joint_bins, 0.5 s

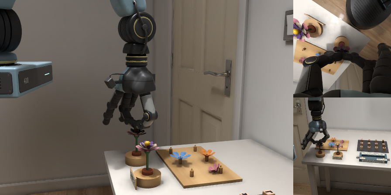R joints 36 30 28 137 -37 21 -104, 482 -83 104, -1 1 -100, -61 80 2, 0, tips 0 -10 154, 30 110 168, 0 8 157, -30 110 169. Torso joints 543. Camera 468 -882 329, 5 98 -17, 100 -6 0

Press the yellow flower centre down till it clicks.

122 133 121 127 122 123 133 0 128 136 123 128 119 133 128 117 119 128 123 132 127
